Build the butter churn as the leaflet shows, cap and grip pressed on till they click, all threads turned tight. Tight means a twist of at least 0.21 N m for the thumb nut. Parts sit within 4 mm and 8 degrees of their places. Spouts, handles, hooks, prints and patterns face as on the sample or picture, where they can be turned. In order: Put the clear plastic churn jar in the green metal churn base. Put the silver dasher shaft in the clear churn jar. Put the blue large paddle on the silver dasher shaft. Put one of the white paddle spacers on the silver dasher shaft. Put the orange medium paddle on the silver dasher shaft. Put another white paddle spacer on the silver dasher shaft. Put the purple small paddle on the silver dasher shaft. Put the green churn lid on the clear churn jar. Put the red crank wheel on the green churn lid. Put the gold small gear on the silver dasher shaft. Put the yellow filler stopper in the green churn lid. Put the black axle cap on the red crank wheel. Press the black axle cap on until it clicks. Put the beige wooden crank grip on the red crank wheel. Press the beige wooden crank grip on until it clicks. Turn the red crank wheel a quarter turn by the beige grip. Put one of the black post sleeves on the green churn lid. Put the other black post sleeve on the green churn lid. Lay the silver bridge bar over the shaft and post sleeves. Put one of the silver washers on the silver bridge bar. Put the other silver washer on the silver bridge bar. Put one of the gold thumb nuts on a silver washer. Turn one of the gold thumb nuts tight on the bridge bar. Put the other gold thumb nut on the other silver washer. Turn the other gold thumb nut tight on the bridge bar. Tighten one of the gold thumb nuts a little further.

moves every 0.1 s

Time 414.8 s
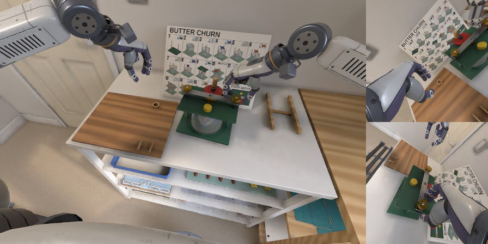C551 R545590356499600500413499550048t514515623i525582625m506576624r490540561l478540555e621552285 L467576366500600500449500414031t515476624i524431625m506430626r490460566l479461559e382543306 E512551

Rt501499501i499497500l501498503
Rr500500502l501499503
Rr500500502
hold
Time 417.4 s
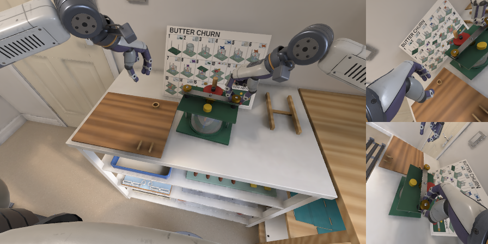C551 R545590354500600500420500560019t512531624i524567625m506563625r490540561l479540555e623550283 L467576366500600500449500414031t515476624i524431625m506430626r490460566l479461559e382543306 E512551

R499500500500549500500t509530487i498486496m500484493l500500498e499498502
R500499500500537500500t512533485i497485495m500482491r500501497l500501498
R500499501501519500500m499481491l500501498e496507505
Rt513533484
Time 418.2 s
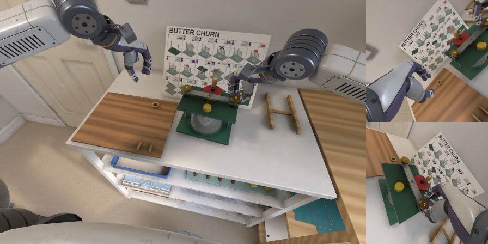C551 R545590354500600501465499594015t511532623i525567625m505558623r490542557l478542551e622551283 L467576366500600500449500414031t515476624i524431625m506430626r490460566l479461559e381543306 E512551

Rt498498500i500501500m499503500r501499501
R497500500t499497500i500503500m499505500r500499501
Rt500493500i500506500m500509501r500499501l500500501
Rt504492500i499507500m501511501r499500503l501498502
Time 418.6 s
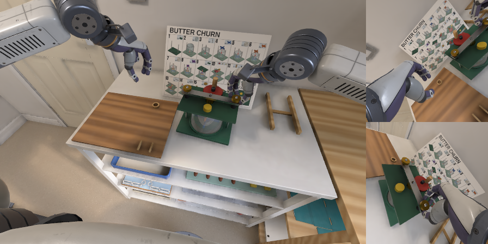C551 R545590353500600501465499594027t510526624i525571625m504565624r491540558l478540552e622551284 L467576366500600500449500414031t515476624i524431625m506430626r490460566l479461559e382543306 E512551

Rt506492500i499502500m502510501r500499504l501499505
Rt504497501m502504501
R500500500500498500500i500498500r500501504l500500503
R500500500500491500500r499501504l500500502
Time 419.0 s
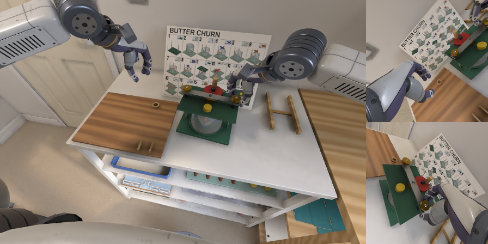C551 R544590353500600500463500593035t514521624i524572625m506572625r491540563l479539557e622551284 L467576366500600500449500414031t515476624i524431625m506430626r490460566l479461559e382543306 E512551

R500500499500486500500t501501500l500500502
R500500500500489500500
Rr500500501l500500502
hold
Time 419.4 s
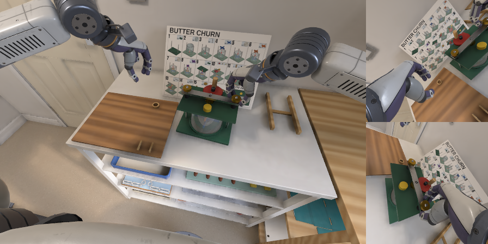C551 R544590353500600500452500588034t515522624i524572625m506571625r490541565l478539559e622552283 L467576366500600500449500414031t515476624i524431625m506430626r490460566l479461559e382543306 E512551

Rt500505500i500496500m501495500
hold
Ri500495500m500495500
Rt500499500i500495500m500494500
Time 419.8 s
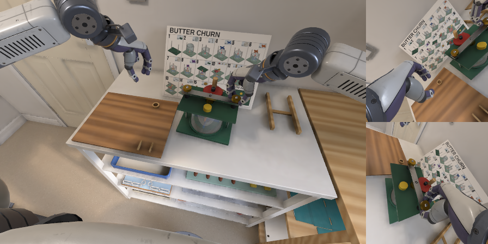C551 R544590353500600500452500588025t515526624i524567625m506566626r490541566l478539560e622552283 L467576366500600500449500414031t515476624i524431625m506430626r490460566l479461559e382543306 E512551

Rt500499500i500495500m500494500
R500500500i499500500m500497500
Rt501511498i499496499m500495498l501500499
Rt502526492i498489496m499489494r500500497l501500497
Rt504535486i498483494m499484491
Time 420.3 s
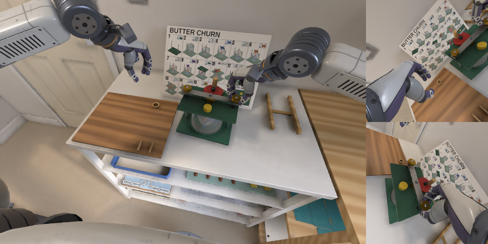C551 R544590353500600500452500588023t515527624i523565625m507564626r490541565l479539559e623552283 L467576366500600500449500414031t515476624i524431625m506430626r490460566l479461559e382543306 E512551

Rt503525491i498487496m499487494r500500497
R500500500499506500500r500500497l501501498
R499500499499523500500t504526490i498486495m499487494l501501498
R499500499500540500500t505530488i498484495m499485493r500500497l500500498
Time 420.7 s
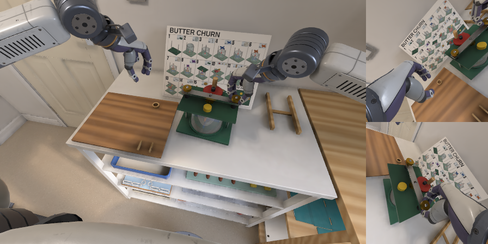C551 R544590353500600500457500590020t513529624i523564625m506563625r490541562l479540556e622551284 L467576366500600500449500414031t515476624i524431625m506430626r490460566l479461559e382543306 E512551

R500500500500549499500t507533486i498483494m499482492r500500497l500500498e479489522
R500500500500552499500t511533486m500481491l500500498
R500500500500552500500t514533486r500501497l500501498
R500499500500546500500t517533486i495484494l500501498e467492527
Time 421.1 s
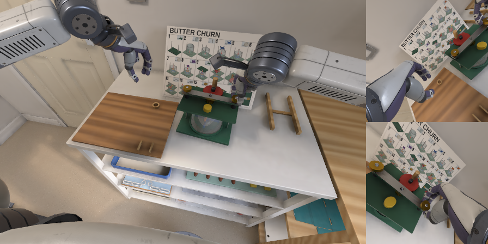C551 R544590353500600500528500596017t506530623i526563625m507563625r490541558l479540553e613548293 L467576366500600500449500414031t515476624i524431625m506430626r490460566l479461559e382543306 E512551

R499499500500529500500
R497499500500512500500t518532486i496483493m498485493r500501499l500501499
hold
Rt519533485r499501499
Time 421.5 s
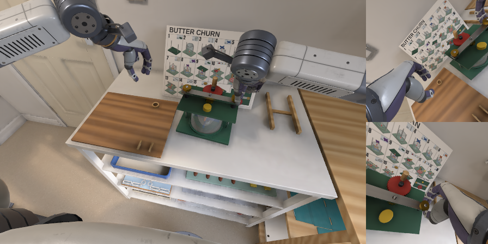C551 R545590353500600501552500585016t507531623i523563625m507561624r490542556l478541551e607546297 L467575366500600500449500414031t515476624i524431625m506430626r490460566l479461559e382543306 E512551

Rt517530487i498484494m498486493
Rt509514497i499493498m499494498r500501500
Rt500499500i500501500m501500500r501500500
Rt500497500i499503500m501503500
Rt500496500i499504500m501504500
Rt504492501i500508500m500508500r500499502l500499501
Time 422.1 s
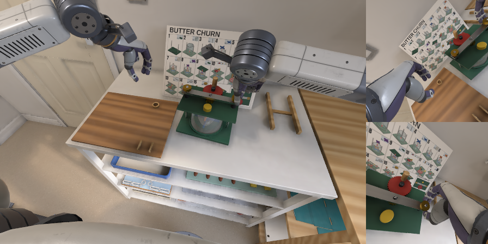C551 R544589353500600500553500585023t506528623i523566625m508565625r491542556l478542551e607546297 L467576366500600500449500414031t515476624i524431625m506430626r490460566l479461559e382543306 E512551

Rt507493501m499508500r499498506l500499503
Rt507496501i501503500l500499503
Rm499502500l501498506
R500500500500494500500m499499500r500500502l500500503
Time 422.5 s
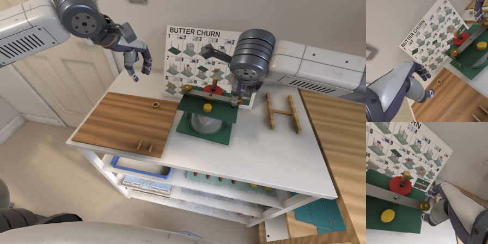C551 R544589353500600500552500585035t513522624i524572625m507573625r490540562l478540555e607546297 L467576366500600500449500414031t515476624i524431625m506430626r490460566l479461559e382543306 E512551

R500500500500487500500t502503500i500499500r500500504l501499505
R500500499500487500500t501505500i500496500m500496500
Rm500496500
R500500500500498500500i500496500m500496500
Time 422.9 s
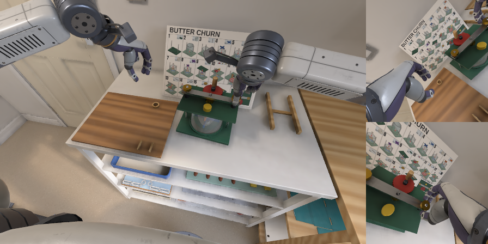C551 R544589353500600500540500592028t515526624i524569625m506569625r490540566l479539560e610547295 L467576366500600500449500414031t515476624i524431625m506430626r490460566l479461559e382543307 E512551

Rt500503500i500496500m500496500
Ri500496500m500496500
Rt501498500i500496500m500496500
Rt501502500i499500500m500499500
Rt502517495i499493498m500494497r500500498l500500498
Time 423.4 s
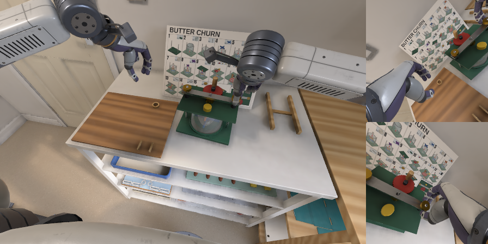C551 R544589353500600500540500592025t515526624i524565625m506565625r490540566l479539560e610547295 L467576366500600500449500414031t515476624i524431625m506430626r490460566l479461559e382543306 E512551

R499500499t503531489i498487496m499488495r500500497
R499500500500501500500t504536485i498483494m499484493l501500497
R499500500500516500500i497482494m499484493r500500497l501501497
R499500501499538500500t505534485i497481493m500483492r500500497e470483520
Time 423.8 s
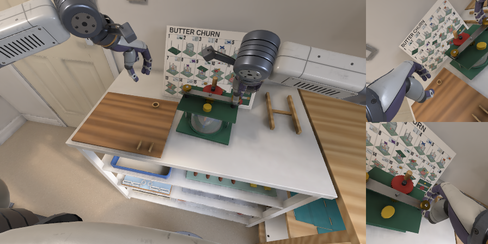C551 R544589353500600500551500586019t512530623i524565625m506564625r490540562l479539556e608547296 L467575366500600500449500414031t515476624i524431625m506430626r490460566l479461559e382543307 E512551

R499500501499555500500l501500498e456462524
R499500500499560499500t510534485m499482492r500500497l500500498e451451520
R500499499501546499500t514534485i497484494l500500498e462463512
R501499498500523500500t518534485m498480491r500501497l500500498
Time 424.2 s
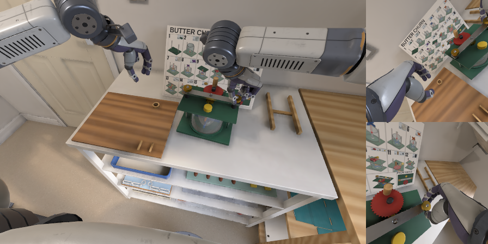C551 R544590353501600500594499535016t503532622i525562624m506565625r490540559l479540554e592532303 L467576366500600499449500414031t515476624i524431625m506430626r490460566l479461559e382543306 E512551

Rt521533486m499479491l500501498
hold
Rt520533485i495483493m499483492r500501498
Rt514523492i496488496m499489495r500501499
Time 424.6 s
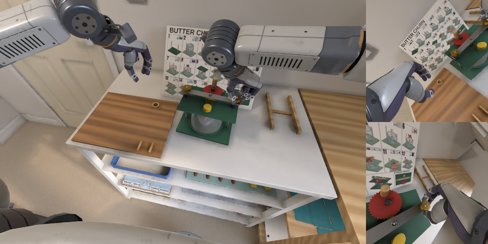C551 R544590353500600500594500534016t505531622i526563625m506563624r490541557l478541552e591532304 L467576366500600500449500414031t515476624i524431625m506430626r490460566l479461559e382543306 E512551

R499499500500501500500t503506499i499497499m500498499r500500501
Rt500499500i500501500m501502500r500499501
Rt500497500i500503500m501503500
Rt502492500i500506500m500506500r500500501l500499501
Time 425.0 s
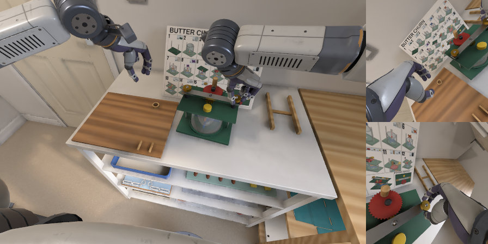C551 R544590353500600500594500533023t504529623i526566625m506567625r490541558l479541552e591532304 L467576366500600500449500414031t515476624i524431625m506430626r490460566l479461559e382543306 E512551

Rt507491501i499508500m500508500r500499503l501498503
Rt508493501i498507500r500500506l500499505
Rt507498501i498502500m500501500r500500505
R500500501500494500500r500499503l500500503e502492497
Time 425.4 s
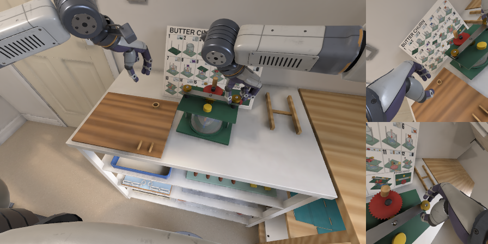C551 R544590353500600500594500533037t512521624i525573625m506573625r490540563l478539557e591532304 L467576366500600500449500414031t515476624i524431625m506430626r490460566l479461559e382543306 E512551

R500500500500476500500r500500502e512483489
R501500500500459500500t501501500r500500502l500500502
R501500498500449500500
R502500499500454500500
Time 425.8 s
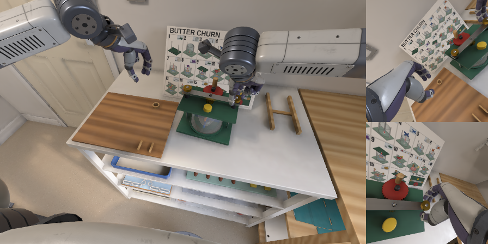C551 R544590353500600500563500577034t514522624i524572625m506571625r490540565l478539559e600528298 L467576366500600500449500414031t515476624i524431625m506430626r490460566l479461559e382543307 E512551

R501500500501472500500l501500501
R500500500
R498500500500498500500r500500501
Rt501504501i500496501m500496501
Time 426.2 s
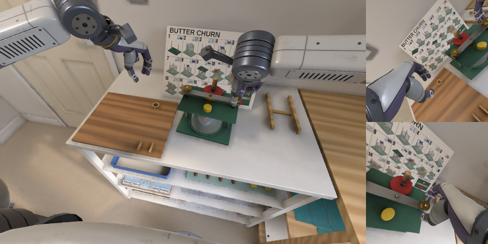C551 R544590353500600500549500587034t514522624i524572625m506571625r490540566l479539560e606529294 L467576366500600500449500414031t515476624i524431625m506430626r490460566l479461559e382543306 E512551

hold
Ri500495500m500495500
R501500500t500505500i500493500m500494500
Rt500506500i500493500m500494500
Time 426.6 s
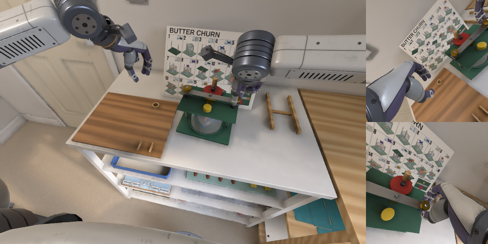C551 R544590353500600500550500587025t515527625i524567626m506566626r490540566l479539560e606529294 L467576366500600500449500414031t515476624i524431625m506430626r490460566l479461559e382543306 E512551

Ri499499500m500499500
Rt501511497i499494498m500496498r500500499l500500499
Rt503525491i498487495m500489494r500500497l500500498
Rt504536483i497480492m499482491l500500497
Rt505536483i497480492r500500497
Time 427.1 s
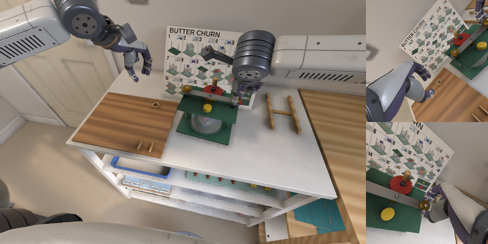C551 R544590353500600500550500587020t515530624i524565626m506564625r491540564l479539558e606529294 L467576366500600500449500414031t515476624i524431625m506430626r490460566l479461559e382543306 E512551

R499500500500507500500t505536483i496479492m499482492r500500497l501501497
R500500501500526500500
R499500501500545500500r500500497l501501498e465498522
R499500501499555500500r499500497l500500498e453484521
